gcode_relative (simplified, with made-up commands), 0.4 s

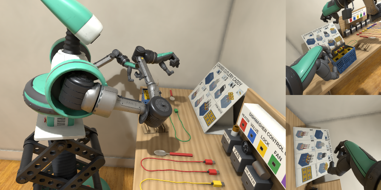R 554 4 268, 64 -49 -60, 77 47 44, 19, tips 17 23 106, 17 71 107, 6 43 74, -10 40 66, -22 39 59. L 413 202 138, 7 -49 -87, -73 57 -37, 19, tips 16 -23 107, 17 -71 108, 6 -43 74, -10 -41 66, -21 -40 59. Base. Camera 19 -833 583, 35 83 -43, 93 -36 7

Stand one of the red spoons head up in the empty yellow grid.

T1 G91 G1 X49.7 Y-17.2 Z-62.0 A16.0 B12.2 C-14.9 S19.6
T2 G91 G1 X0.0 Y0.0 Z0.0 A0.0 B0.0 C0.0 S19.7
